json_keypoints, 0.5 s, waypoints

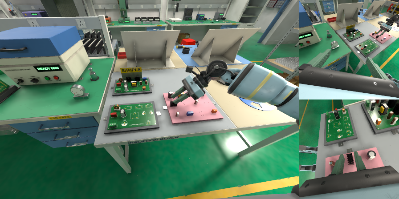R 572 -153 66, -4 71 -70, 100 6 0, 30. L 392 410 286, 71 -48 -52, -62 -77 -13, 110. Base. Head -3 45. Camera 223 -5 421, 70 -4 -71, -6 -100 0
{"right": {"points": [576.7, -238.4, 150.1, 547.0, -154.7, 65.6, 597.3, -151.7, 65.8]}, "left": {"points": [307.0, 467.9, 348.3, 351.3, 359.7, 278.0, 432.2, 460.1, 294.7]}, "base": [0.0, 0.0, 0.000], "head": [-0.056, 0.790]}

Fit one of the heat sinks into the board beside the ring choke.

{"right": {"points": [578.0, -236.3, 122.0, 547.1, -153.4, 37.0, 597.4, -150.2, 36.9]}, "left": {"points": [306.8, 467.9, 348.4, 351.2, 359.7, 278.0, 432.1, 460.0, 294.8]}, "base": [0.1, -0.1, 0.000], "head": [-0.054, 0.790]}
